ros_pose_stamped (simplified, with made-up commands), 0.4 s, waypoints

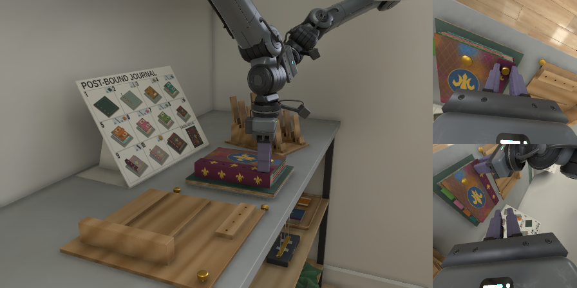R 337 -145 1061, 30 79 -54, 16 52 84, 13. L 283 12 894, 0 0 -100, -19 98 0, 24. Base. Camera 23 872 1220, 39 -87 -29, -91 -41 -1
right_pose: {position: {x: 0.3371, y: -0.1454, z: 1.0607}, orientation: {x: 0.142, y: 0.866, z: 0.469, w: 0.096}}
right_gripper: {position: 0.0133}
left_pose: {position: {x: 0.2826, y: 0.0116, z: 0.8936}, orientation: {x: 0.096, y: -0.995, z: 0.001, w: 0.001}}
left_gripper: {position: 0.0237}
base: {forward: 0.0000, left: 0.0000, turn_left: 0.000}

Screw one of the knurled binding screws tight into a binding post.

right_pose: {position: {x: 0.3372, y: -0.1453, z: 1.0610}, orientation: {x: 0.142, y: 0.866, z: 0.469, w: 0.096}}
left_pose: {position: {x: 0.2825, y: 0.0117, z: 0.8936}, orientation: {x: 0.271, y: -0.962, z: 0.001, w: 0.001}}
base: {forward: -0.0001, left: -0.0001, turn_left: 0.000}
